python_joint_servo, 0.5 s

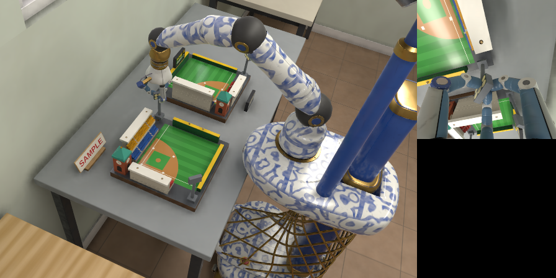R joints -21 42 -29 87 21 55 33, 589 11 966, 2 -3 -100, 69 -72 4, 11, tips 0 -17 132, 9 6 131, -9 6 131. Torso joints 579. Base. Camera 129 961 1934, 17 -65 -74, -92 -37 12
arm.servo_j([-0.368, 0.739, -0.501, 1.512, 0.367, 0.966, 0.578])
arm.gripper.move(0.011)
arm.move_thumb(0.000, -0.017, 0.132)
arm.move_index(0.009, 0.006, 0.131)
arm.move_middle(-0.009, 0.006, 0.131)
torso.move(0.579)
base.move(0.000, 0.000, 0.000)

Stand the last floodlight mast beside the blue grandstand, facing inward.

arm.servo_j([-0.366, 0.723, -0.496, 1.550, 0.386, 0.909, 0.575])
arm.gripper.move(0.000)
arm.move_thumb(0.000, -0.011, 0.129)
arm.move_index(0.005, 0.003, 0.128)
arm.move_middle(-0.006, 0.003, 0.128)
